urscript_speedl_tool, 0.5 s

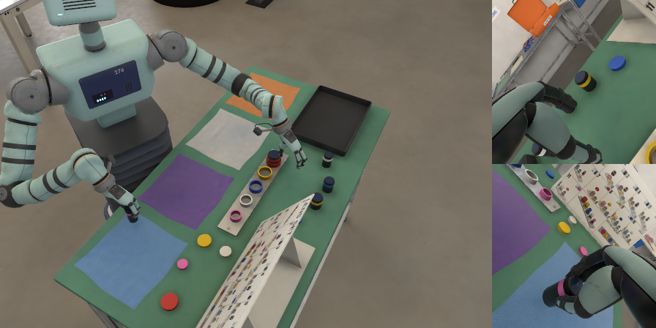R -362 1006 674, 0 100 0, 86 0 -51, 22, tips 12 22 104, 18 57 105, 3 57 105. L 150 1000 877, 0 100 0, -77 0 64, 65, tips 12 -1 105, 18 -78 106, 4 -78 105. Base. Camera 1103, 0 76 65, 100 0 0

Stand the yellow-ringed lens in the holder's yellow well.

speedl(in_tool([0.001, 0.000, 0.000, 0.00, 0.00, 0.00]), a=5) # right
rq_move(231) # right
set_thumb([0.000, 0.000, 0.000]) # right
set_index([0.000, 0.000, 0.000]) # right
set_middle([0.000, 0.000, 0.000]) # right
speedl(in_tool([-0.060, 0.021, 0.001, -0.01, 0.00, -0.09]), a=5) # left
rq_move(50) # left
set_thumb([0.000, 0.000, 0.000]) # left
set_index([0.000, 0.000, 0.000]) # left
set_middle([0.000, 0.000, 0.000]) # left
set_base([-0.005, 0.000, -0.100])
